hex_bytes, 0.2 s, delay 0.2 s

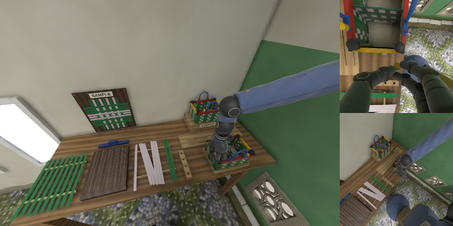R 261 637 351, 4 100 -4, 21 -5 -98, 0, tips 0 -14 175, 15 17 179, -15 1 174. Base. Camera 831, 0 65 76, 100 0 0

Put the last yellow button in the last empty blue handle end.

98385380F800800800FFF800800800800800800800800800800800800
